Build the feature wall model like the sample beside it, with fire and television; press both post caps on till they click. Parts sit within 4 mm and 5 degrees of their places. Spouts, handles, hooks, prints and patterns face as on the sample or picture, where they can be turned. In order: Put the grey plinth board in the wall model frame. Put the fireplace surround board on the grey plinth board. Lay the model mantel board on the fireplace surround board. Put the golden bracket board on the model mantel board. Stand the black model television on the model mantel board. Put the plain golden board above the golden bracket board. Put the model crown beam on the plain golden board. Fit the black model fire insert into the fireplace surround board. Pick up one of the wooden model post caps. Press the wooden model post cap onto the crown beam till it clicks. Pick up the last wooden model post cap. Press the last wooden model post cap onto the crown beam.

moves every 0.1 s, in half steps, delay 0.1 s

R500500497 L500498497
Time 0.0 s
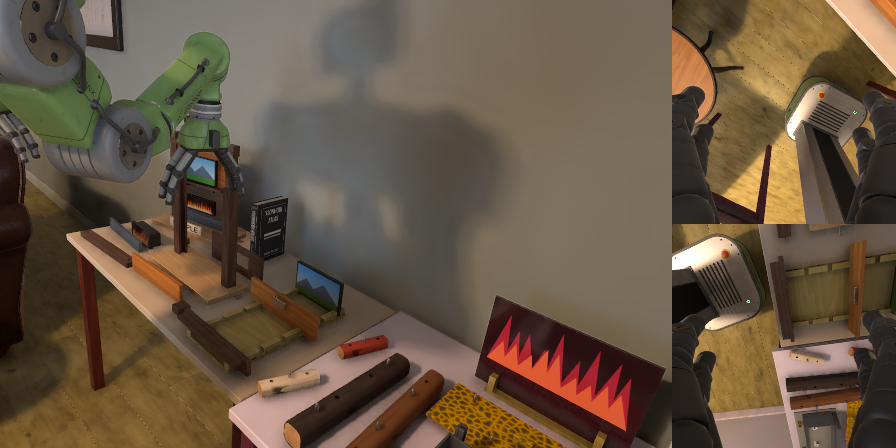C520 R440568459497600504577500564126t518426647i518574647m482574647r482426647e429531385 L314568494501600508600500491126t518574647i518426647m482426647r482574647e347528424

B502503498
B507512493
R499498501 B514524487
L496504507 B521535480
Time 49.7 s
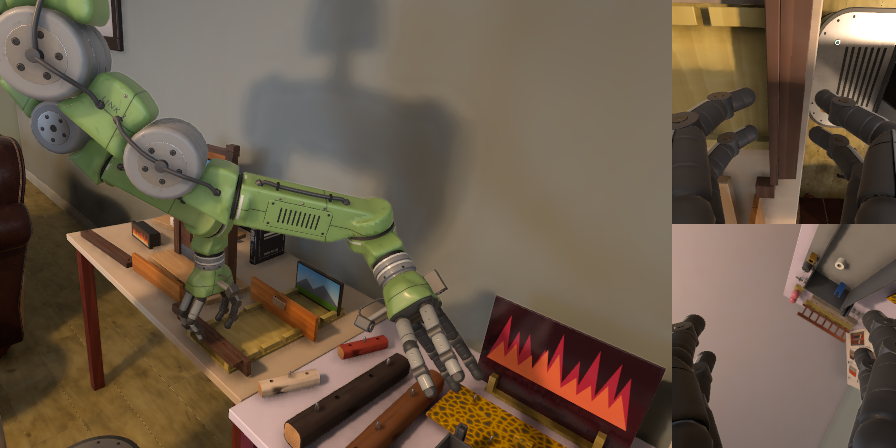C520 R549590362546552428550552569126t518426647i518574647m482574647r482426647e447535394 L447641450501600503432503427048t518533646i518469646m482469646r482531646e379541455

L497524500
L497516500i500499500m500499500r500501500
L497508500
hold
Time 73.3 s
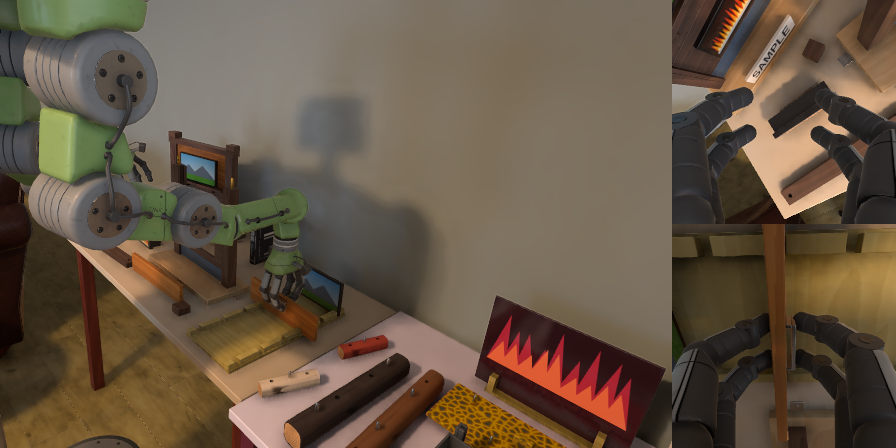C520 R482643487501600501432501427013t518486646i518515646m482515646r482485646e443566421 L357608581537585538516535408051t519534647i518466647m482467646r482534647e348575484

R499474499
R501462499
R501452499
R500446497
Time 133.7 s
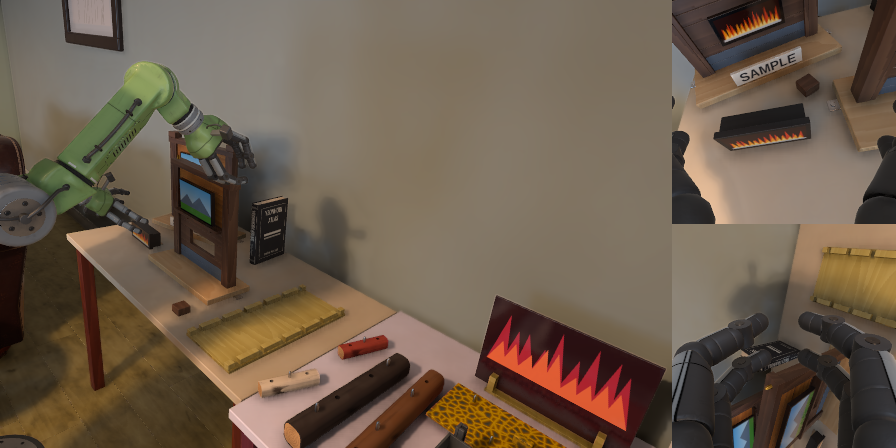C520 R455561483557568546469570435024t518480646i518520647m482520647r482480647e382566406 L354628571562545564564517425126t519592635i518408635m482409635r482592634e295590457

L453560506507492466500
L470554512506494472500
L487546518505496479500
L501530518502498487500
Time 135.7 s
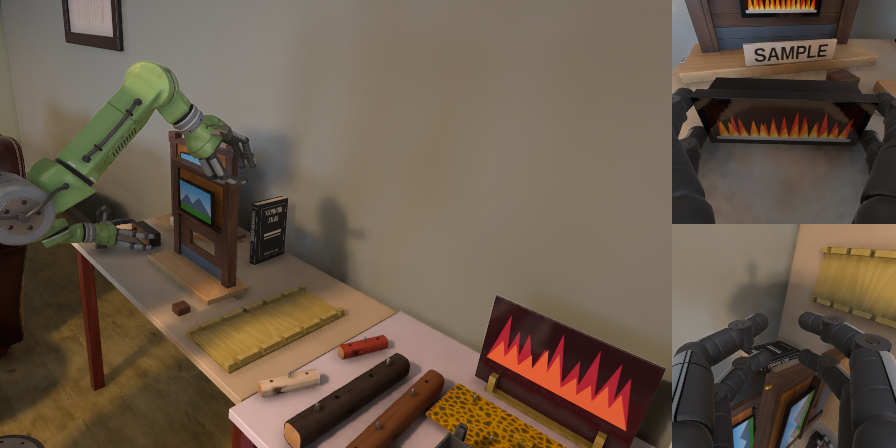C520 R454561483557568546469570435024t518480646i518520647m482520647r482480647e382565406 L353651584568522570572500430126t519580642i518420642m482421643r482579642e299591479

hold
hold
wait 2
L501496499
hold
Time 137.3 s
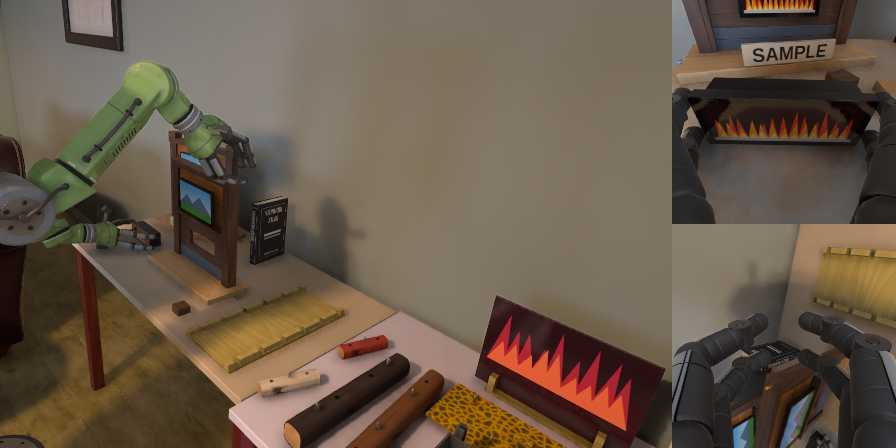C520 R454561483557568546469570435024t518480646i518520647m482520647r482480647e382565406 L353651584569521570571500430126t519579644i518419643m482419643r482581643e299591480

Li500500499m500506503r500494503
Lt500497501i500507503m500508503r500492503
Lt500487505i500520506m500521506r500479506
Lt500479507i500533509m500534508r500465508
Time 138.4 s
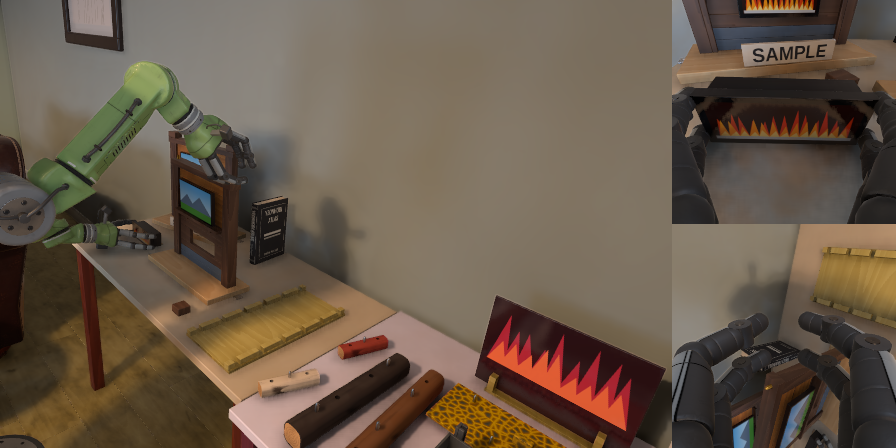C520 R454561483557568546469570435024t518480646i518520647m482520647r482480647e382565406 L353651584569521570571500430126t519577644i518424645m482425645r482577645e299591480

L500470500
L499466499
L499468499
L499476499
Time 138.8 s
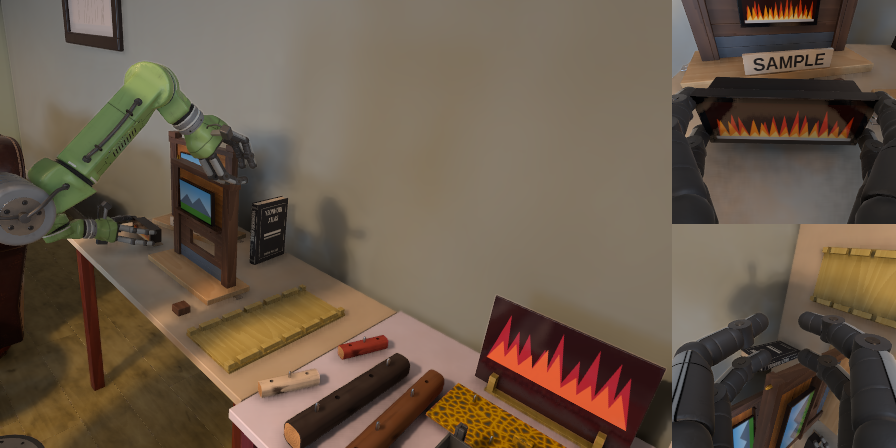C520 R455561483557568546469570435024t518480646i518520647m482520647r482480647e382565406 L354646584569522569571500430126t519577644i518424645m482424645r482577645e298592476

L499486499
hold
hold
L499490487
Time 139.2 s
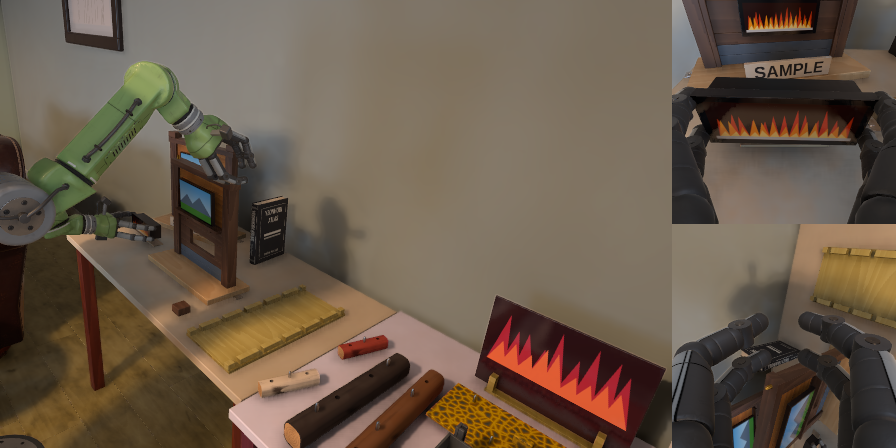C520 R454561483557568546469570435024t518480646i518520647m482520647r482480647e382565406 L353643584569522569571500430126t519577644i518424645m482424645r482577645e298592475

L497480470
L496468449501498499500
L493460435e488512418
L492460433503498497500e487508419
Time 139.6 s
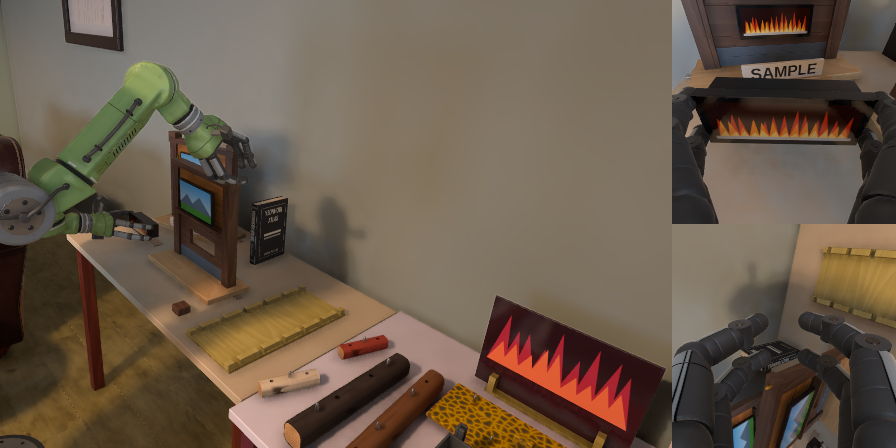C520 R454561483557568546469570435024t518480646i518520647m482520647r482480647e382565406 L353640579568522570572500430126t519577644i518424645m482424645r482577645e296593467

L495464442503498497500t500481506i500532507m500536507r500461507e488502432
L497474456e493498452
L498482472e495498469
L498490486e498500486
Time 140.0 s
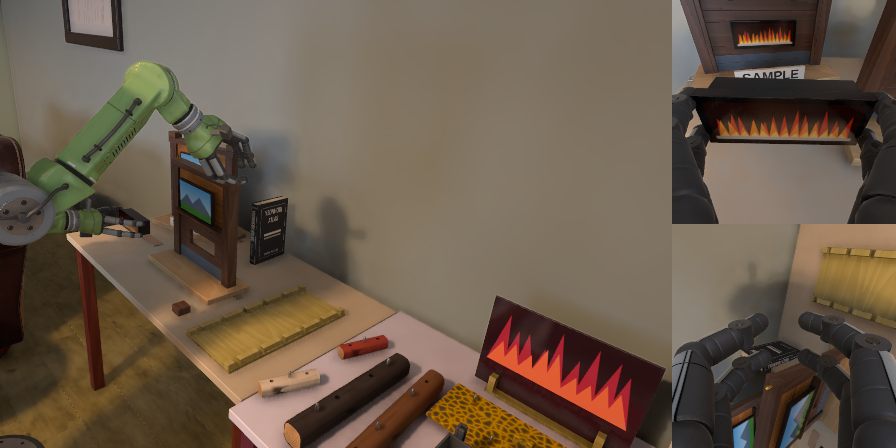C520 R455561483557568546469570435024t518480646i518520647m482520647r482480647e382565406 L351633567567520571573500431126t519577644i518424645m482424645r482577645e293594451

L499494496e500502497
hold
hold
hold
B501493500
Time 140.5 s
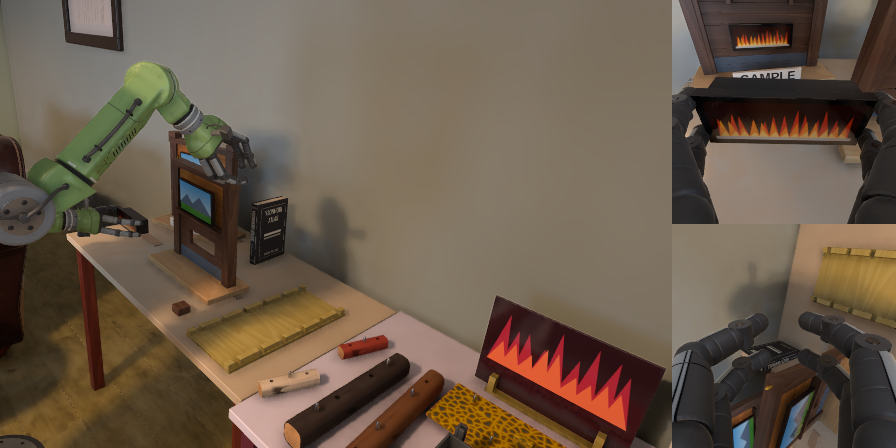C520 R455561483557568546469570435024t518480646i518520647m482520647r482480647e382565406 L351632565567520571573500431126t519577644i518424645m482424645r482577645e293594449

B502482500
B504469500
B505457500
B506448500
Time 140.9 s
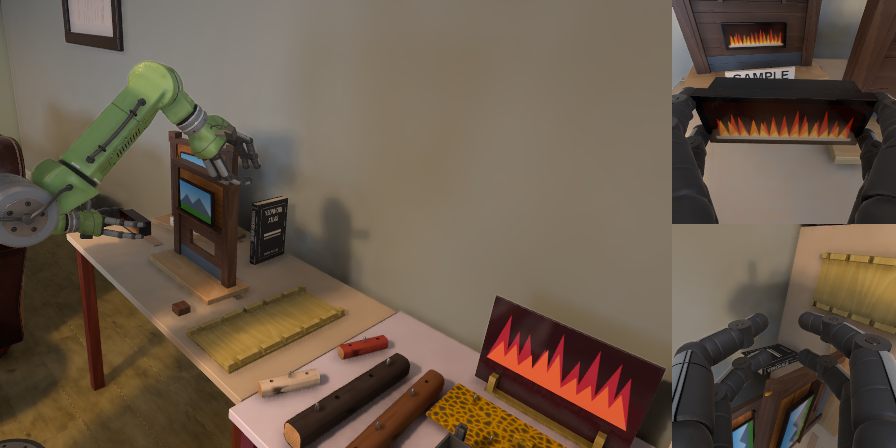C520 R459561480557568546470569435024t518480646i518520647m482520647r482480647e387565402 L356633562568520571572499431126t519577644i518424645m482424645r482576645e299594445

B506442499
B507439499
B507439500
B507442500
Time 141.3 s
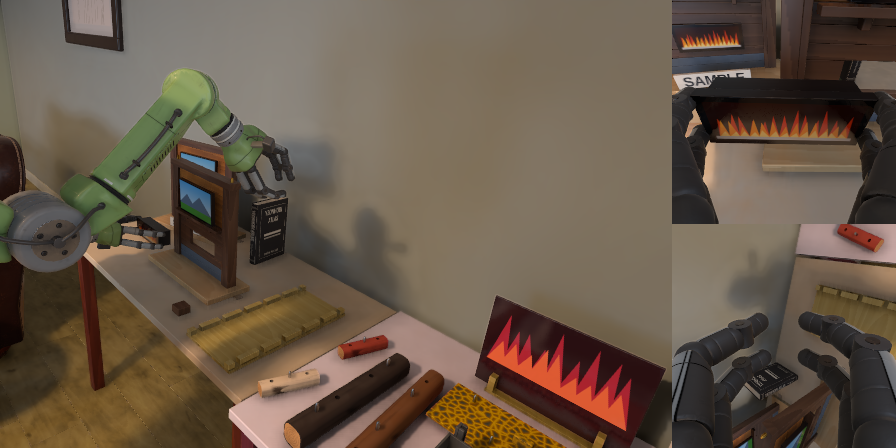C520 R480561464557568546469570435024t518480646i518520647m482520647r482480647e407565387 L377632546568520571572500431126t519577644i518424645m482424645r482576645e318594431

B506448500
B506455500
B504466500
B502479499
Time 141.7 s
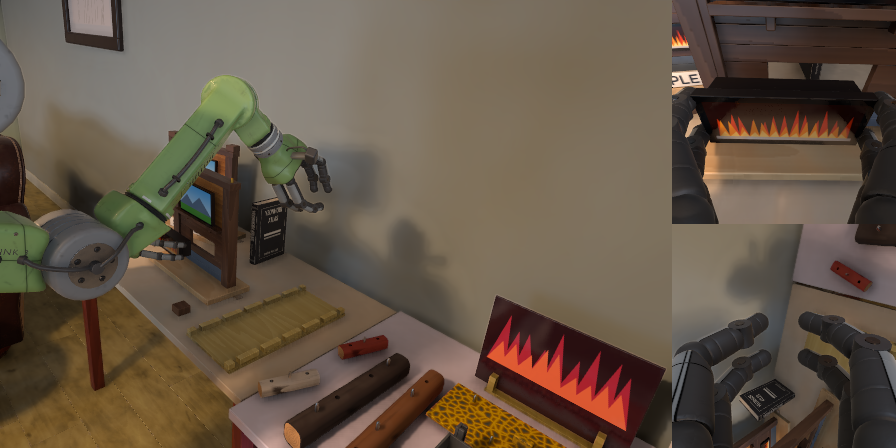C520 R499561450557568546469570435024t518480646i518520647m482520647r482480647e425565373 L395632533567520571572500431126t519577644i518424645m482424645r482576645e337594417

B501492500
hold
hold
Li500531507m500537507
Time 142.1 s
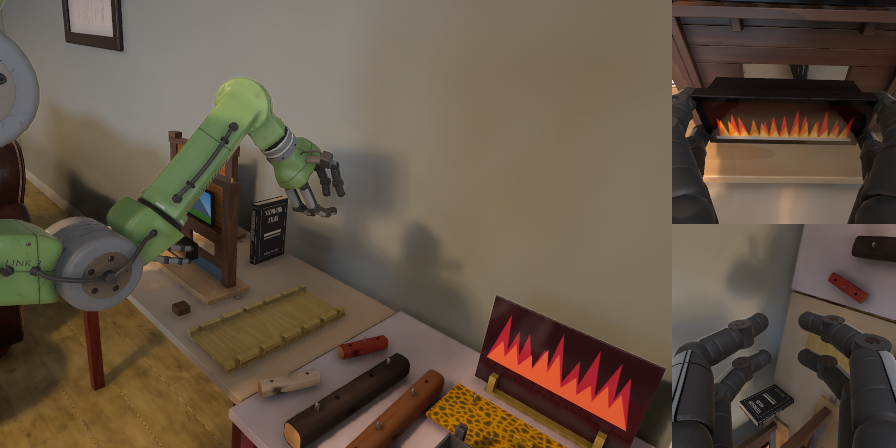C520 R502561448557568546469570435024t518480646i518520647m482520647r482480647e430565370 L399632530568520571573500431126t519577644i518424645m482424645r482576645e341594414

hold
hold
hold
L499498499
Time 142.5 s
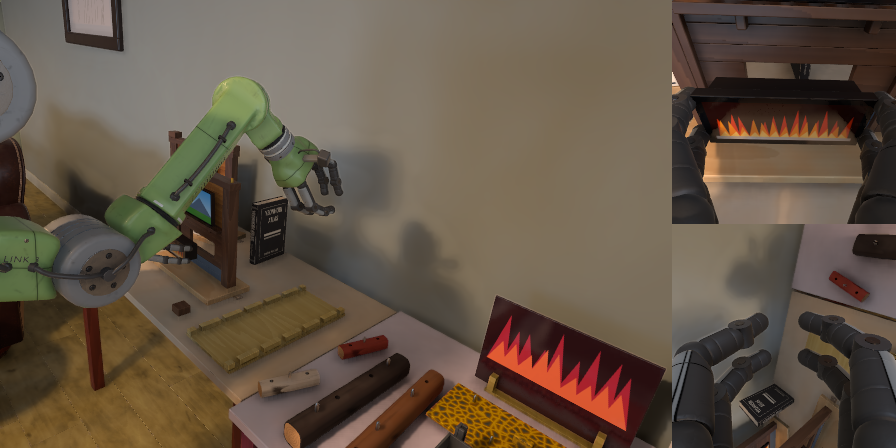C520 R503561448557568546469570435024t518480646i518520647m482520647r482480647e430565370 L399632530568520571572500431126t519577644i518424645m482424645r482576645e341594414

hold
hold
L500490494
L505486490
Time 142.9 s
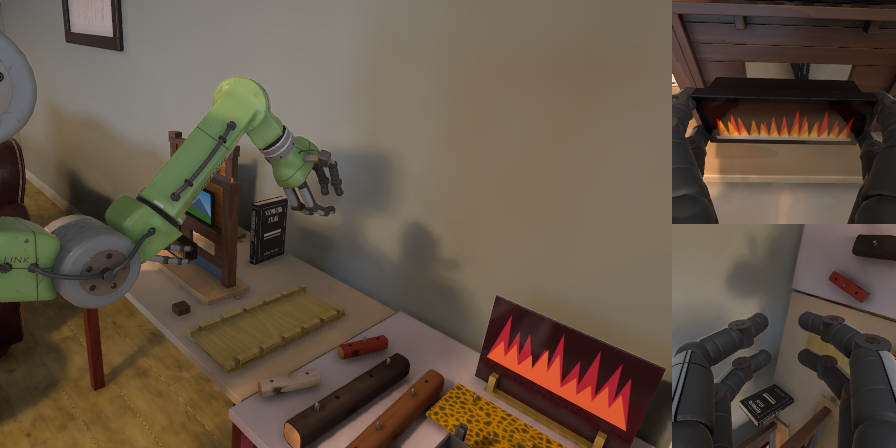C520 R503561448557568546469570435024t518480646i518520647m482520647r482480647e430565370 L399632530568520571572500431126t519577644i518424645m482424645r482576645e341594414

L514496489501498499500
L524512491
L528512504t500482505i500530507r500460507
L526504516
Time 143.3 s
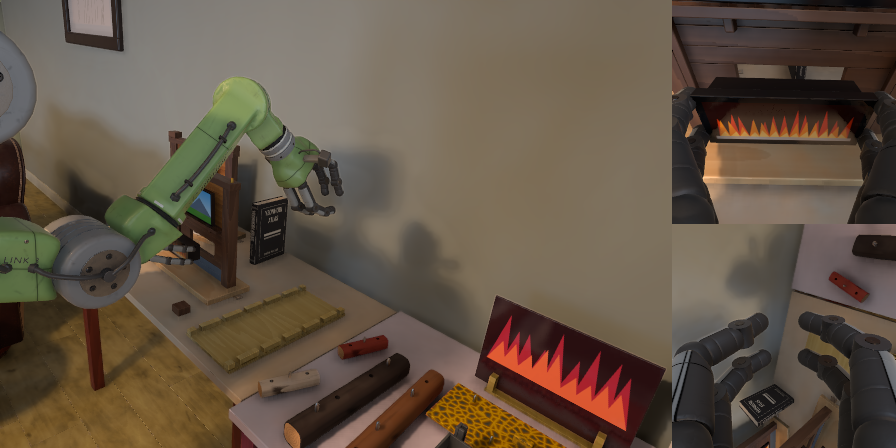C520 R503561448557568546469570435024t518480646i518520647m482520647r482480647e430565370 L402632528567519572573500432126t519577644i518424645m482424645r482576645e341594413

L521498519
L514498512
L505496506
hold
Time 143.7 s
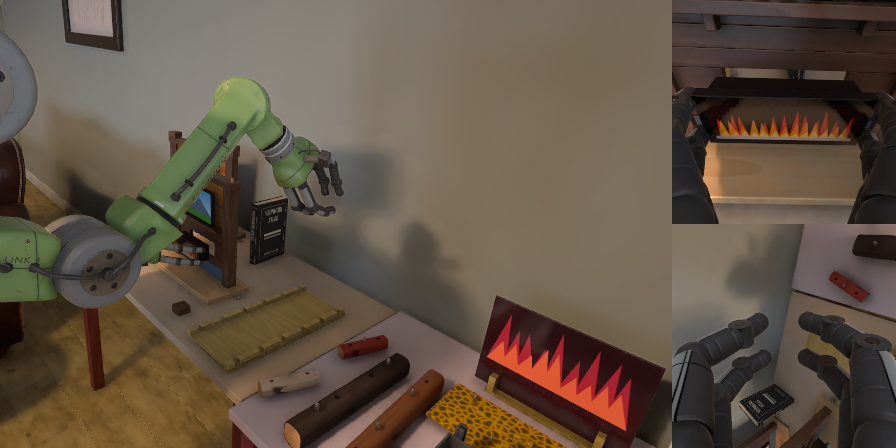C520 R503561448557568546469570435024t518480646i518520647m482520647r482480647e430565370 L407633532567519572573499432126t519577644i518424645m482424645r482576645e342594418

hold
hold
L506498503
L510498507
L510498510501500501500
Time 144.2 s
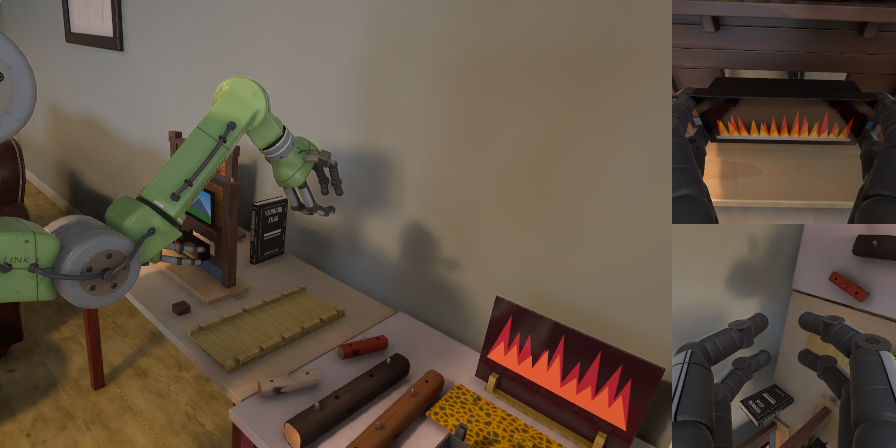C520 R503561448557568546469570435024t518480646i518520647m482520647r482480647e430565370 L408633532567519572573499432126t519577644i518424645m482424645r482576645e343594419

L510500510
L508498509
L507496507
L506498503
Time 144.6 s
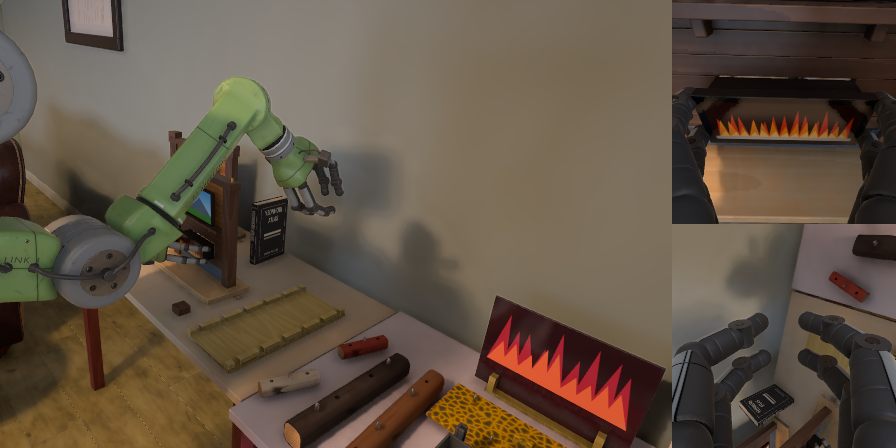C520 R503561448557568546469570435024t518480646i518520647m482520647r482480647e430565370 L410633535567519572573500432126t519577644i518424645m482425645r482576645e343594421

hold
hold
hold
L504498504m500538507r500459507
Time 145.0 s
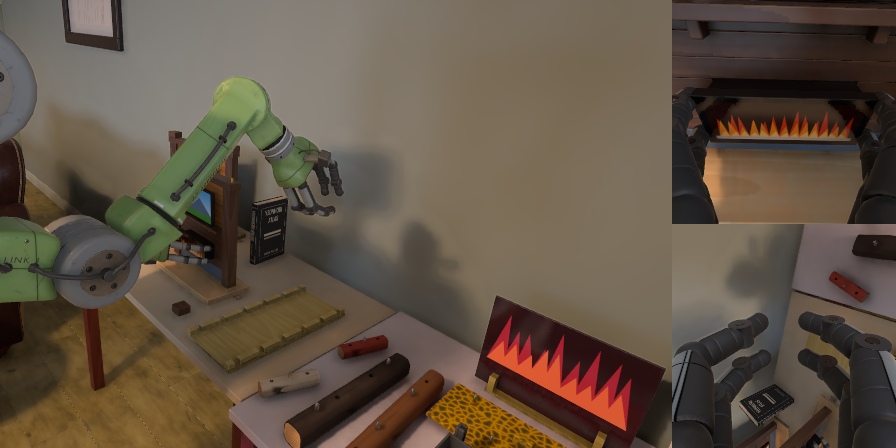C520 R503561448557568546469570435024t518480646i518520647m482520647r482480647e430565370 L411633535567520572573500432126t519577644i518424645m482424645r482576645e344594422

L510498510
L512498513
L510498510
L505498506
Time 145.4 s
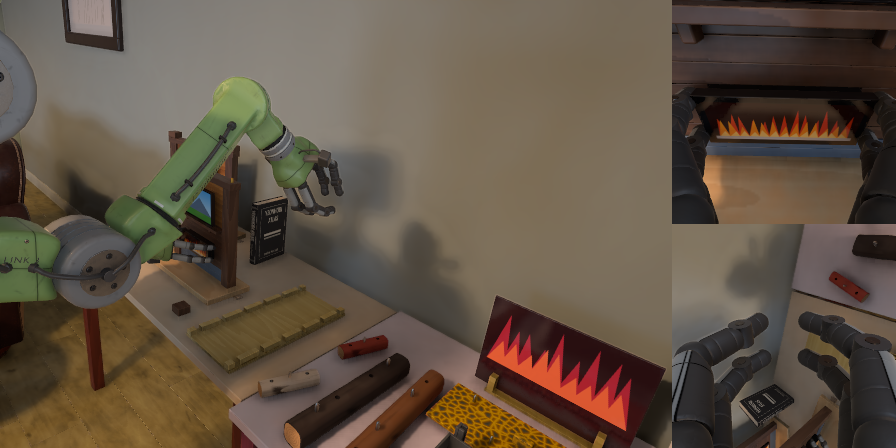C520 R503561448557568546469570435024t518480646i518520647m482520647r482480647e430565370 L413633538567519572573500432126t519577644i518424645m482425645r482576645e345594425

Lt500487504i500522506m500528506r500469507
Lt500496502i500507503m500509504r500490504
Lt500501500i500499500m500499500r500501500
Lt500501500m500499499r500501499
Lt500501500i500499500m500499499r500501499
Lt500501500i500499500m500498499r500502499
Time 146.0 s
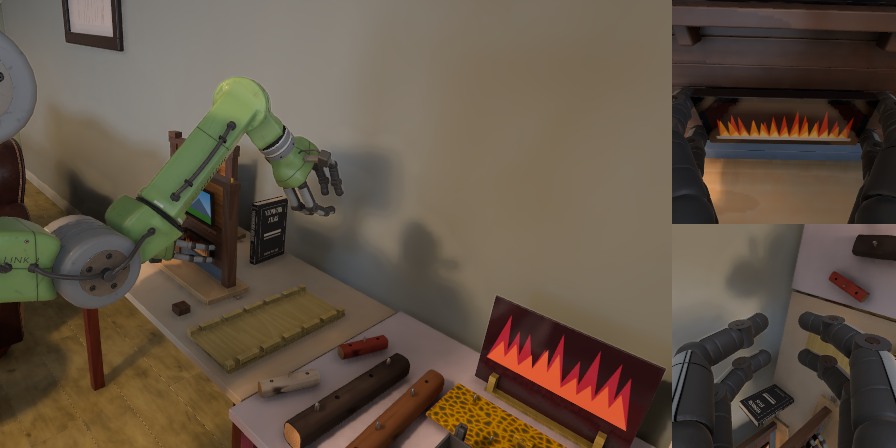C520 R503561448557568546469570435024t518480646i518520647m482520647r482480647e430565370 L413633538567519572573500432126t519580643i518421644m482422644r482579644e345594426

Lt500505496i500495497m500495496r500505496
Lt500506496i500493496m500492495r500508495
Lt500503498i500496497m500495497r500505497
Li500499499m500498499r500501499
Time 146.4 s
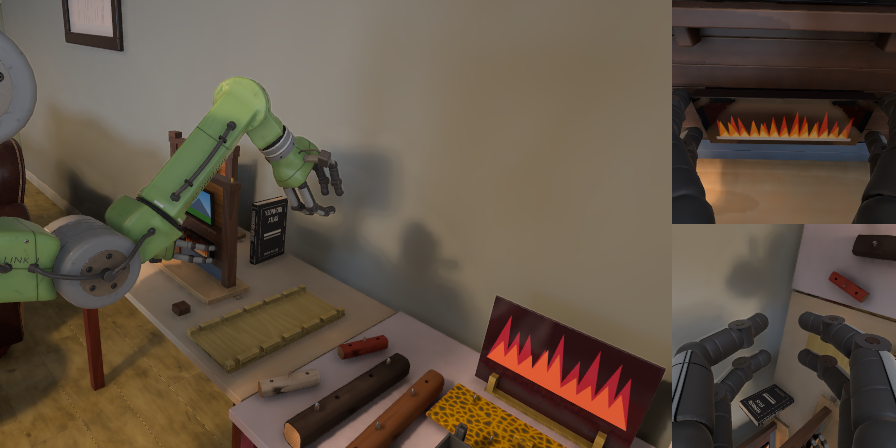C520 R503561448557568546469570435024t518480646i518520647m482520647r482480647e430565370 L413633538567519572573500432126t519585640i518416641m482416641r482585640e345594426

Lt500498501m500501501r500498501
hold
Lr500499501
Li500501501
hold
L497498497
L492498491
L486498483
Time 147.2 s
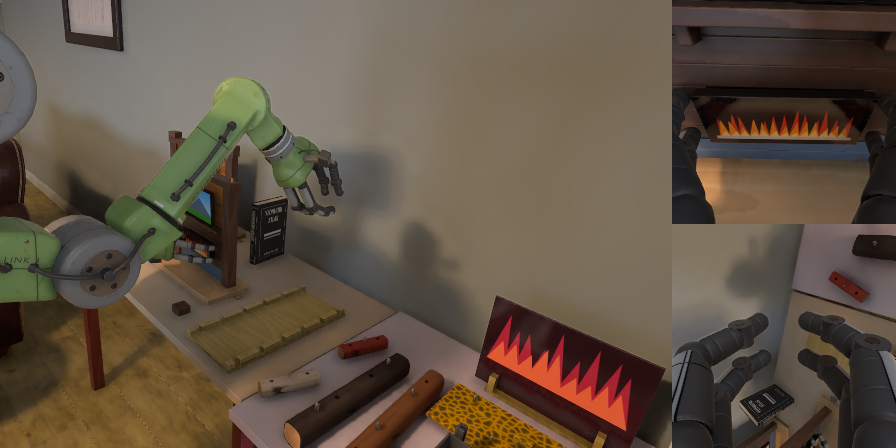C520 R503561448557568546469570435024t518480646i518520647m482520647r482480647e430565370 L413633538567520572573500432126t519583641i518417641m482417641r482583641e345594425

L482500478
L481502480
L488508487
L495514494
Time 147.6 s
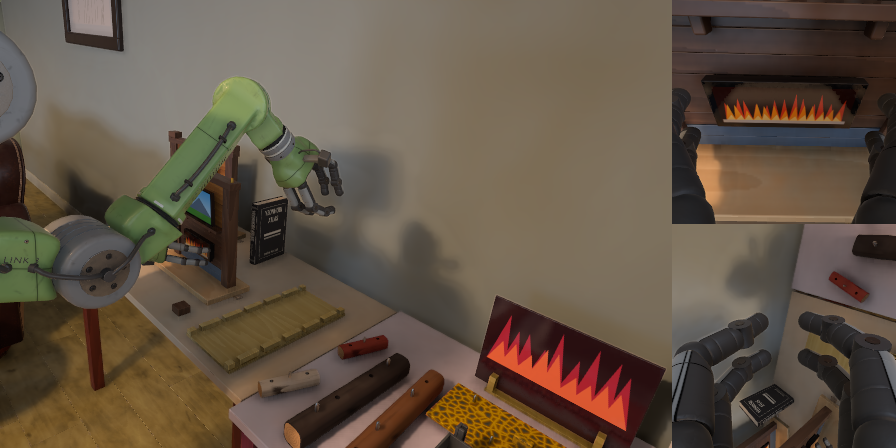C520 R503561448557568546469570435024t518480646i518520647m482520647r482480647e430565370 L409634534567520572573500432126t519583641i518417641m482417641r482583641e343594421

L499516499
L500516500
hold
L500502497
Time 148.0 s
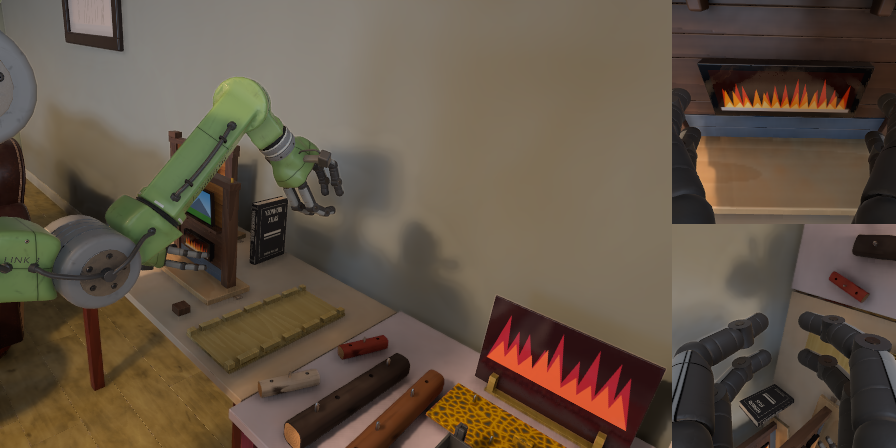C520 R503561448557568546469570435024t518480646i518520647m482520647r482480647e430565370 L409637534567520572573500432126t519583641i518417641m482417641r482583641e344595422

hold
L499498499t500496503i500507504m500506504r500494504
Lt500490506i500513505m500512506r500489506
Lt500489505i500514504m500513505r500488505
Lt500490503i500510502m500511502r500489502
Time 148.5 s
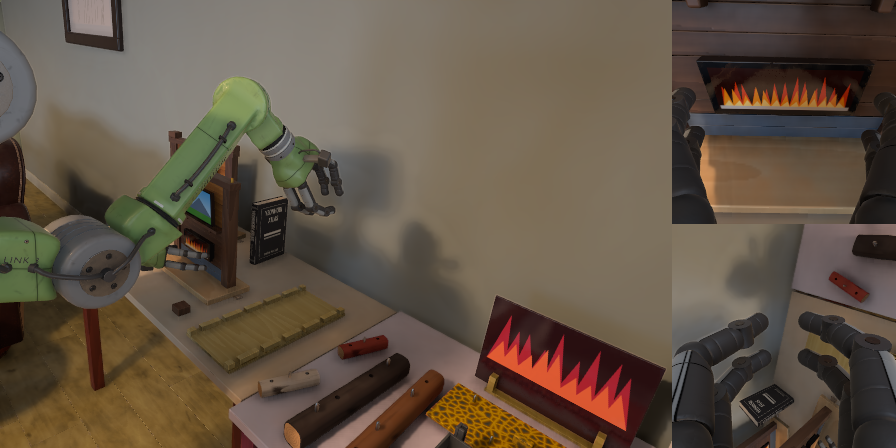C520 R503561448557568546469570435024t518480646i518520647m482520647r482480647e430565370 L409637534567519572573500432126t519579644i518423644m482421644r482579644e344595422

Lt500494501m500504501r500496501
Lt500496500m500503500r500497500
Lt500503499i500504501m500504501r500495501
Lt500497502i500515503m500516503r500483503
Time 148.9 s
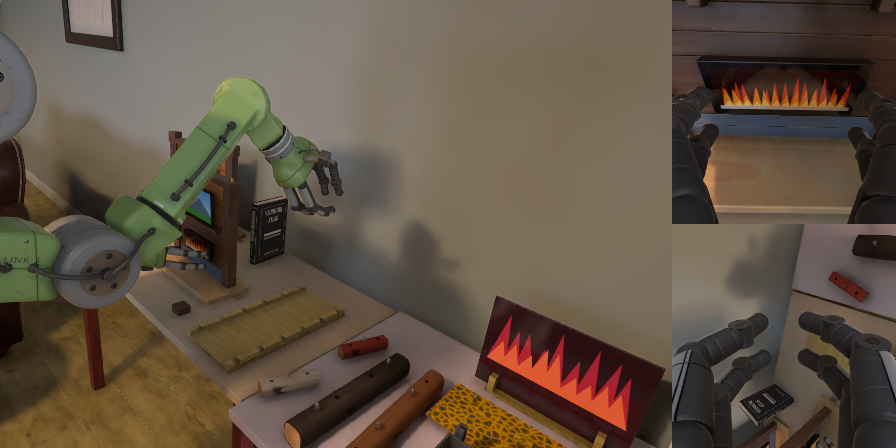C520 R503561448557568546469570435024t518480646i518520647m482520647r482480647e430565370 L409637534567519572573500432120t519568647i518432646m482431647r482570647e344595422

Lt500499500i500501500m500501500r500499500
Li500496499m500496499r500504499
L501498501t500500499i500492498
L505498506
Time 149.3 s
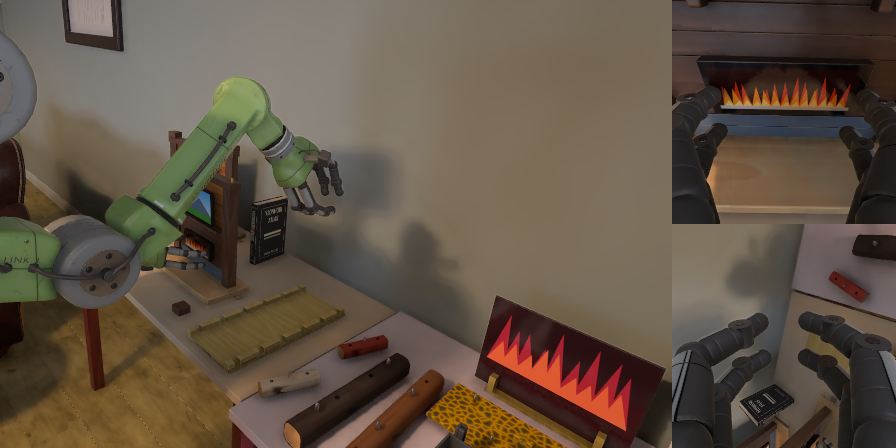C520 R503561448557568546469570435024t518480646i518520647m482520647r482480647e430565370 L409637534567519572573500432114t519567647i518437648m482437648r482563648e344595422

L510498507
L510500507
L505500506
L503498503
